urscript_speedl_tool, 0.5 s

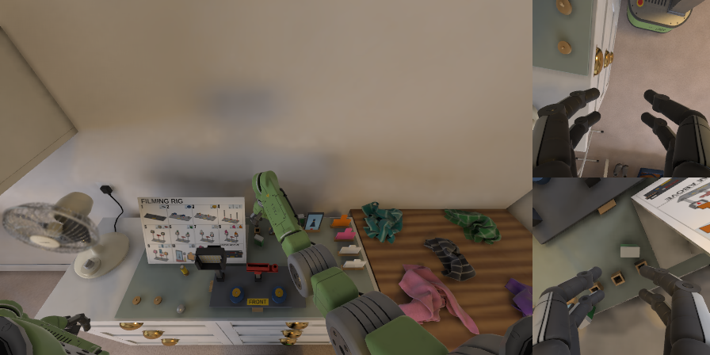R -2 747 478, 0 100 -1, -89 0 45, 50, tips 18 -33 147, 18 32 146, -18 33 147, -18 -33 146. L -548 743 79, 0 100 0, 16 0 -99, 59, tips 18 38 146, 18 -37 147, -18 -37 147, -18 37 147. Base. Camera 886, 0 70 72, 100 0 0

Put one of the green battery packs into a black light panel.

speedl(in_tool([0.020, 0.021, 0.057, 0.01, 0.00, 0.04]), a=5) # right
rq_move(154) # right
set_thumb([0.000, 0.000, 0.000]) # right
set_index([0.000, 0.000, 0.000]) # right
set_middle([0.000, 0.000, 0.000]) # right
set_ring([0.000, 0.000, 0.000]) # right
speedl(in_tool([-0.001, 0.001, 0.000, 0.00, 0.00, 0.00]), a=5) # left
rq_move(137) # left
set_thumb([0.000, 0.000, 0.000]) # left
set_index([0.000, 0.000, 0.000]) # left
set_middle([0.000, 0.000, 0.000]) # left
set_ring([0.000, 0.000, 0.000]) # left
set_base([0.000, 0.000, 0.000])
